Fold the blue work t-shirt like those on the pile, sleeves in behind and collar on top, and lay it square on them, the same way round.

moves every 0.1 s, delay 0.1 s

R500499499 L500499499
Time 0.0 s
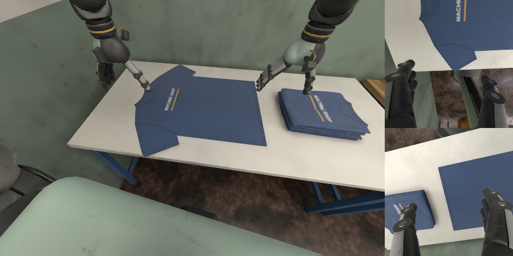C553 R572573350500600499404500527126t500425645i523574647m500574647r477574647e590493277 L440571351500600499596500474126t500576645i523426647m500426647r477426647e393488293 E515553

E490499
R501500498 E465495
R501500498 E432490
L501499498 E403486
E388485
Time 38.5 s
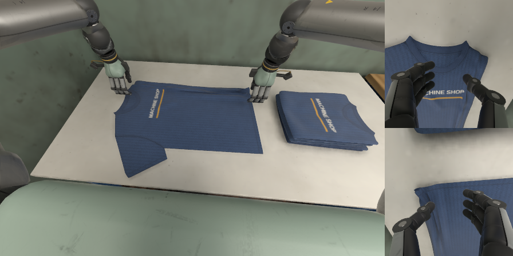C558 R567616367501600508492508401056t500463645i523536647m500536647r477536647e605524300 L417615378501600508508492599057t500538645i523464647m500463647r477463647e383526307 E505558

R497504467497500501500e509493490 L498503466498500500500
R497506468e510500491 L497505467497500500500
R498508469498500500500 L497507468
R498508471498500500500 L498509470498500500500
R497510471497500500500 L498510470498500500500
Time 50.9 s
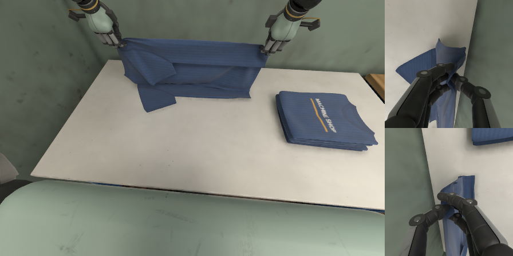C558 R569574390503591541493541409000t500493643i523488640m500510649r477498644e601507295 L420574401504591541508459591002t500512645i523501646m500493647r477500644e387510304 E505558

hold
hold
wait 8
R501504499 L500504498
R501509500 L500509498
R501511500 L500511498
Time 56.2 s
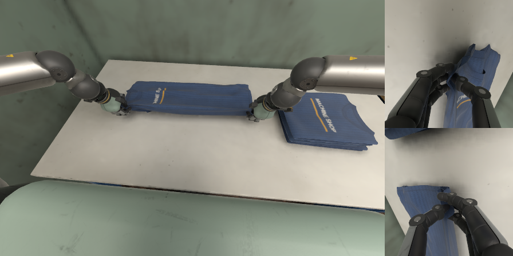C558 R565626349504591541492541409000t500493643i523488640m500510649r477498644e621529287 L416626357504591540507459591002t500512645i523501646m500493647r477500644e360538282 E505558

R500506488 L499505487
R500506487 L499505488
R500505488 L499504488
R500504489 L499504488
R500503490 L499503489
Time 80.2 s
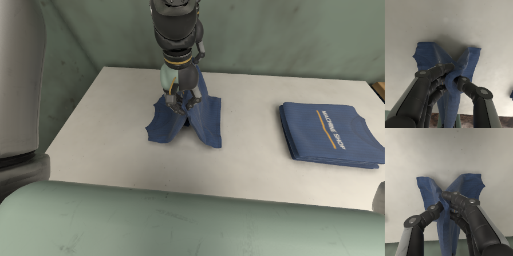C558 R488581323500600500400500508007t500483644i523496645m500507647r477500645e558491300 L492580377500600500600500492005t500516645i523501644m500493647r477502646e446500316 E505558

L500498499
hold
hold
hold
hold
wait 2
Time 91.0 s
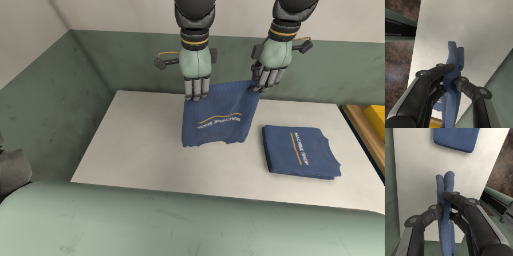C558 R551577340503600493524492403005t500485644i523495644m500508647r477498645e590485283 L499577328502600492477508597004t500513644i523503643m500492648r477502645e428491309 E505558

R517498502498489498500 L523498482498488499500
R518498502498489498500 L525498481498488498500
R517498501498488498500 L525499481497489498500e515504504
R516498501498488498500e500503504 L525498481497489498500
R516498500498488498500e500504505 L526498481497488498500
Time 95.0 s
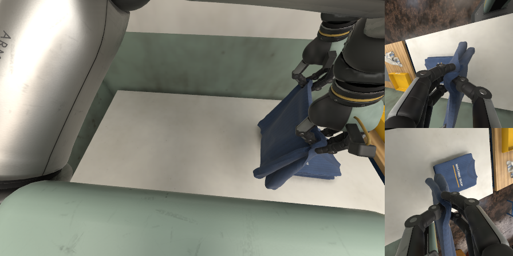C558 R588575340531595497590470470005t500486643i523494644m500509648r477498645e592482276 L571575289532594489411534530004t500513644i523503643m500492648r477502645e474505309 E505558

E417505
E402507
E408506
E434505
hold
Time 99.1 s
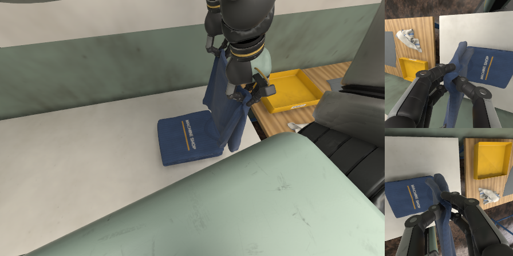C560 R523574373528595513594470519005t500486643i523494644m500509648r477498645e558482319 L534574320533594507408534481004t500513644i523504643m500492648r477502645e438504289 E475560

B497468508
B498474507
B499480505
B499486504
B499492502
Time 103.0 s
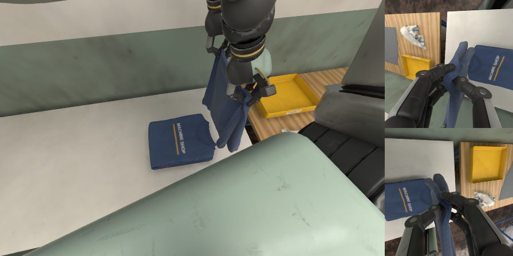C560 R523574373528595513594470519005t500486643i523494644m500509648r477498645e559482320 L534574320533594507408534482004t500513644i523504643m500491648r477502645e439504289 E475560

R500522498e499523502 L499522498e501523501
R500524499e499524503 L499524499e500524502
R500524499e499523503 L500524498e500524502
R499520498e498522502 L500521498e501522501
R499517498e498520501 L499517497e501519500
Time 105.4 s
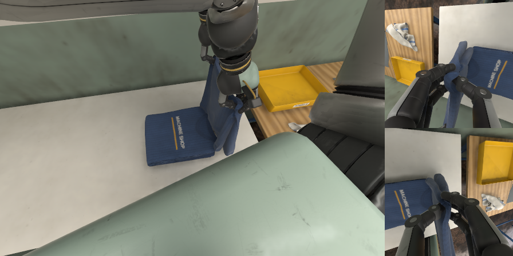C560 R518581371529595513593469519005t500486643i523494644m500509648r477498645e554484323 L528582318533594507408534481004t500513644i523504643m500491648r477502645e432509291 E475560

R484507495 L484507495
R482507496 L483506496
R483507495 L483507495
R484507495 L483508495
R484508495 L484509495
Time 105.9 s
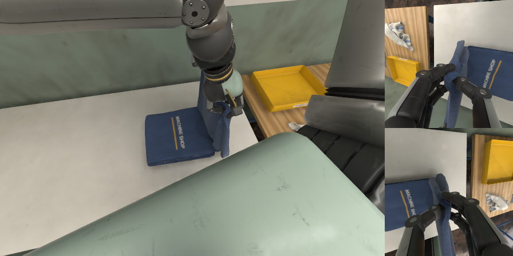C560 R510585369529595513593469519005t500486643i523494644m500509648r477498645e548486326 L521585317534594507408534481004t500513644i523504643m500491648r477502645e425511291 E475560

R484509495 L485509495
R484510495 L485509495e484504498
R484509496 L485509496
R485509496 L484510496
R485510495 L485511495500500499500
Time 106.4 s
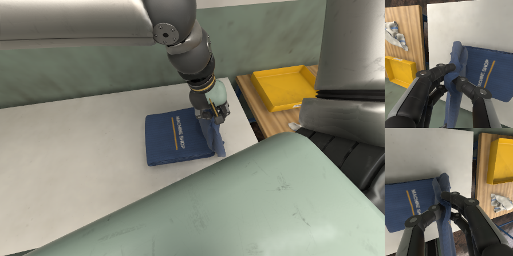C560 R501591367529595513593469519005t500486643i523494644m500509648r477498645e540490329 L512592315533594507408534481004t500513644i523504643m500491648r477502645e416515290 E475560

R485510495 L486510496
R486510495 L485510496
R487510496500500499500 L486510495
R487511496 L487511496
R487510496 L488510496501500500500
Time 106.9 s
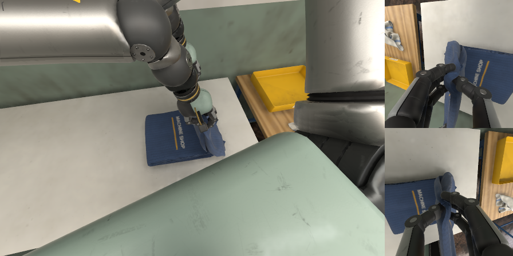C560 R494597366530594513593468519005t500486643i523494644m500509648r477498645e532494331 L504598313535594507408535481004t500513644i523504643m500491648r477502645e408519289 E475560

R488510496 L488510496
R489510496 L489510496
R490509496 L490509497
R491508497501500500500e486506500 L490509497
R492508497 L492508497
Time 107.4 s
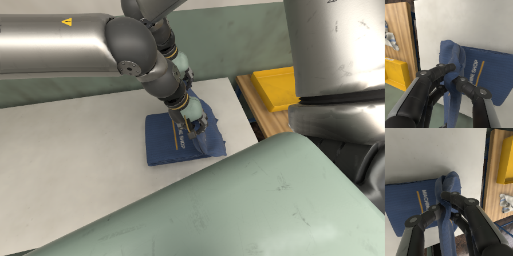C560 R488603365530594513593468519005t500486643i523494644m500509648r477498645e527497332 L499603312535594507408535481004t500513644i523504643m500491648r477502645e404522288 E475560

R495505497 L495504497
hold
hold
L501500499
hold
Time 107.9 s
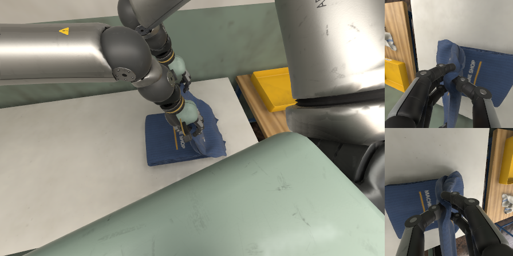C560 R486605364530594514593467519005t500486643i523494644m500509648r477498645e524498332 L497605311535593507408535481004t500513644i523504643m500491648r477502645e402524288 E475560

hold
L500499499
R500499500 L500499500
hold
hold
hold
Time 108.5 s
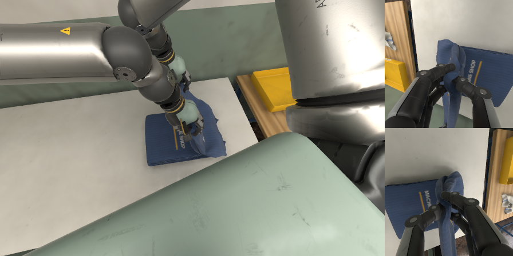C560 R486605364530594514593467519005t500486643i523494644m500509648r477498645e524498332 L497605312535594507408535481004t500513644i523504643m500491648r477502645e402524288 E475560

hold
R495501497 L495502497e494500497
R490504496 L490504496500500499500e490503495
R487506496500500499500 L487506496e486505494
R486507496 L486507496
R486507496 L486507496
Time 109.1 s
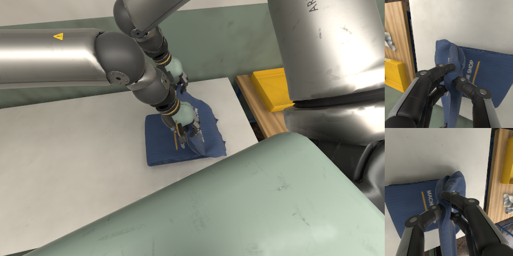C560 R482607364531594513592467519005t500486643i523494644m500509648r477498645e520500332 L493607311535593507409536481004t500513644i523504643m500491648r477502645e398525286 E475560

R487507496 L486507496
R487508496 L486508496
R487508496 L486509496
R486509496500500499500 L486510496500499499500
R485510496 L486510496
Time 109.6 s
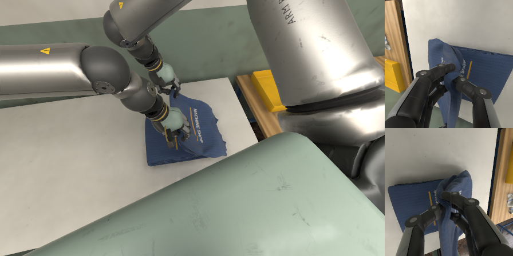C560 R474612362531594513592466519005t500486643i523494644m500509648r477498645e511505331 L485612309536593507409537481004t500513644i523504643m500491648r477502645e390529282 E475560

R485511495 L484511496
R485511495 L484511496
R486511496 L486511496
R486512496 L486512496
R486512496 L486513496
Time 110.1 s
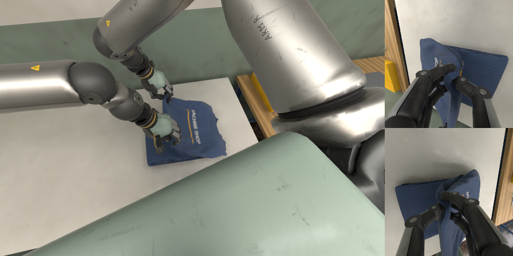C560 R466619360532594513592465519005t500486643i523494644m500509648r477498645e503512329 L477619308537593507409538481004t500513644i523504643m500491648r477502645e383534277 E475560

R486513496 L485513496e490507491
R486513496 L486513496e490506491
R486513496 L486514496e490508491
R486514496e486522499 L486514496
R487514496e488523500 L487513496
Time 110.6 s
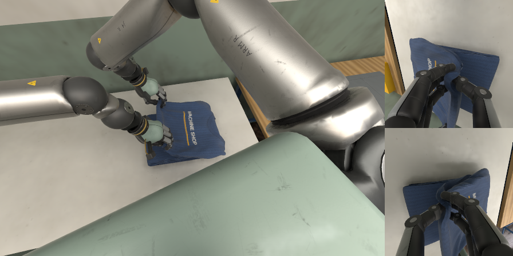C560 R458626359532594514592465519005t500486643i523494644m500509648r477498645e495520328 L469626306537593507409538481004t500513644i523504643m500491648r477502645e377538272 E475560

R489514496 L488514496
R489513497 L488514497
R489514496 L488514497
R489514497 L489515496
R489514497 L490514497
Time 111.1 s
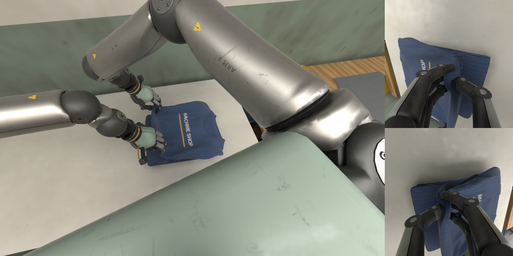C560 R451634357532594513592465519005t500486643i523494644m500509648r477498645e488529325 L462634305537593507409538481004t500513644i523504643m500491648r477502645e373544267 E475560

R490513497e489523495 L490513498
R491512497e490523495 L490513497
R492513497 L490513497
R492512497 L491512498
R492511497 L492511497
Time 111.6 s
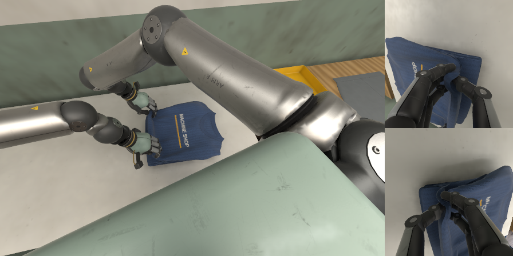C560 R445642356532594513592465519005t500486643i523494644m500509648r477498645e483539322 L456642303537593507409538481004t500513644i523504643m500491648r477502645e369548263 E475560

R493510498 L492510497
R493509498 L493509498
R496505498 L496506498500500501500
L499502499
hold
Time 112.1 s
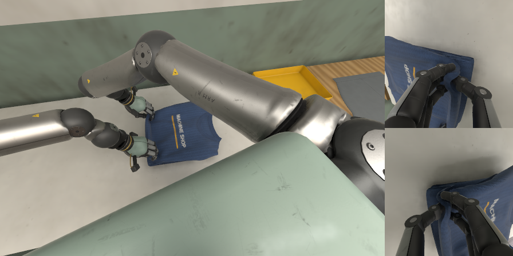C560 R441646355533594514592465519005t500486643i523494644m500509648r477498645e479544318 L452647303537593508409538481004t500513644i523503643m500491648r477502645e368550261 E475560

hold
hold
hold
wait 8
R501501499 L500501499
R500502499 L499502500
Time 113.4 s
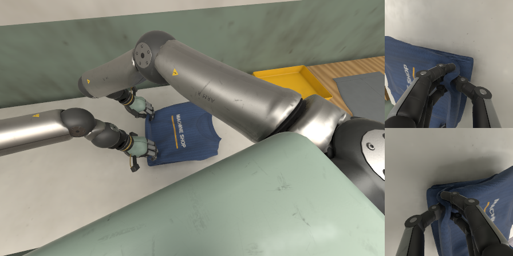C560 R441646355532594514592465519005t500486643i523494644m500509648r477498645e479544318 L452647303537593507409537481004t500513644i523503643m500491648r477502645e368550261 E475560

R499503500e497515497 L499503500
R499503500e497521498 L499504500
R498504500501500501500m500483492e499524498 L499504500
R500504500e498524497 L499503500
R503503499500500500500e498517497
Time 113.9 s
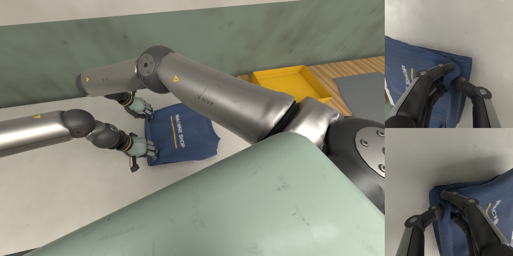C560 R440649356532594514592466519005t500486643i523494644m500509648r477499645e479554318 L451649303537593508409537481004t500513644i523503643m500491648r477502645e368552261 E475560

Re498509497 L500502500
Re498505498 L500502499500500500500
Re498503499
hold
hold
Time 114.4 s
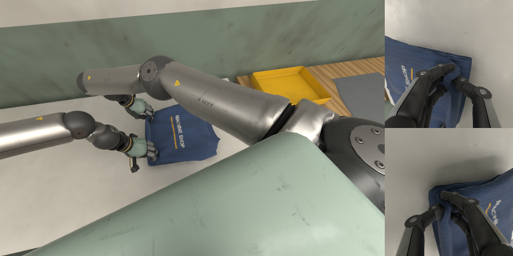C560 R440649356532594514592466519005t500486643i523494644m500509648r477499645e478556317 L451649303537593508409538481004t500513644i523503643m500491648r477502645e367552261 E475560

Rt500518491i500497497m500486493r500494496 Lt500481490i500502498m500517492r500506496
R501501499t500503498i500514502m500501498r500510501 L499502499t500497497i500487503m500500497r500490501
R500501499500500501500t500483501i500533503m500514499r500526502 L499501499500500501500t500518501i500473504m500483499r500475502
R500500499500500502500t500474502i500536503m500521500r500530502e502495504 L499500499499500502500t500527502i500468504m500477499r500464502
R500499499500500503500t500472501i500531501m500521499r500528501e505492507 L500498500499500504500t500529501i500472501m500478499r500467500
R500497499499500503500t500482500i500521499m500519499r500525499e505493504 L500497500499500505500t500518500i500479499m500482499r500479499
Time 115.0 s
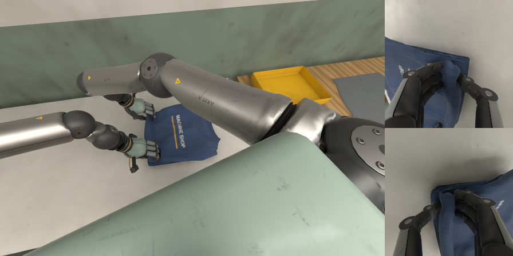C560 R439650355531594514592467519035t500471645i523524647m500524647r477523647e480554318 L450650303535593507409536481035t500527645i523477647m500475647r477476647e368552261 E475560

R500497498499501503500t500493500i500510500m500511500r500513500 L499498499499500505500i500489499m500490499r500491499
R498498497499500504500m500505500r500505500 L497498499500500504500t500502500i500495500m500496500
R497498498499500505500 L496497498500500504500m500499500
R497497498499500505500 L496497498499500505500
R497496498499500505500t500501500r500499500 L496497499499500505500
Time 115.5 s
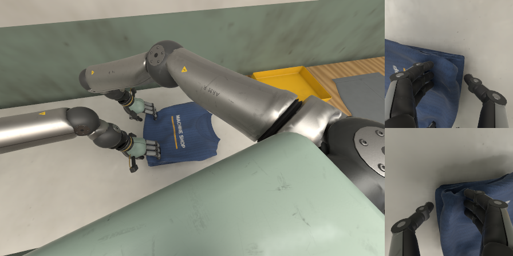C560 R437649355524596512595474520060t500460645i523538647m500537647r477539647e483551322 L448649302527596506406528481060t500540645i523462647m500462647r477462646e370549264 E475560

R496496498499500505500 L496497499499500505500
R495496498499500505500 L495497498499500505500
R494497497499500505500 L494497497499500505500
R494497497499500505500 L493496497499500505500
R493496497499500505500 L493496498499500505500
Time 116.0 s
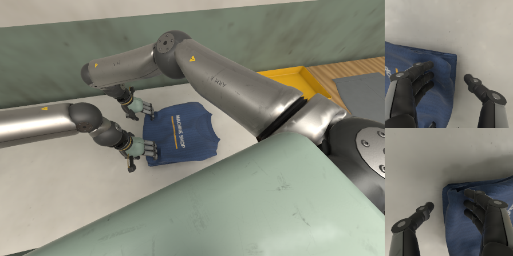C560 R433648354515598510596483520059t500460645i523538647m500537647r477538647e487548327 L444648301518598504404519480060t500540645i523462647m500462647r477462646e372546267 E475560

R493496498499500505500 L492497498499500505500
R492497498499500505500 L492498497499500504500
R492497497499500504500 L492497497499500504500
R491496497499500504500 L491496497499500505500
R490496497499500505500 L490496498499500505500
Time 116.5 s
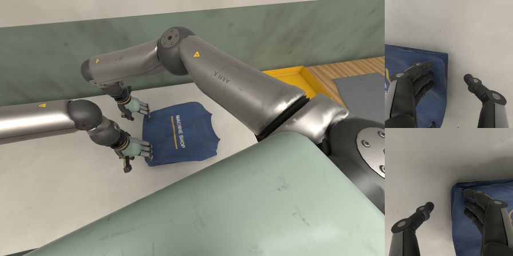C560 R428647353507599508597491521059t500460645i523538647m500538647r477538647e489547328 L439646300511599502403511480060t500540645i523462647m500462647r477462646e373544268 E475560

R491495497499500505500 L491496498499500505500
R492494497500500504500 L491494498499500505500
R492492498500500503500 L492491497499500505500
R493487497499500503500 L493487498499500504500
R495482497 L495483498500500503500e500485498
